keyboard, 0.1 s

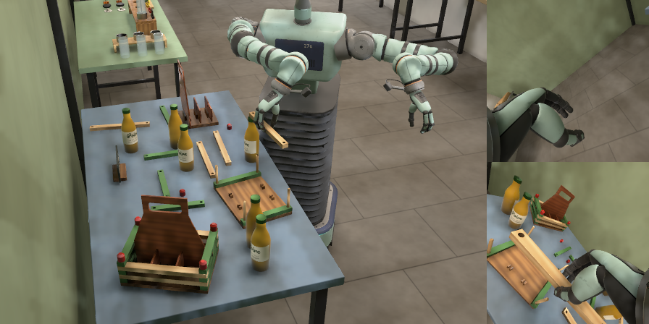R 68 809 1452, 0 100 0, -89 0 -46, 15, tips 13 24 105, 17 52 105, 4 52 106. L 566 857 1534, 0 100 0, -54 0 84, 34, tips 13 -16 104, 18 -63 106, 3 -63 105. Base. Camera 1019, 0 54 84, 100 1 0

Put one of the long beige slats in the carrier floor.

R> a1 r1 w2 x15 L> r1 w1 B 5 3 0.0
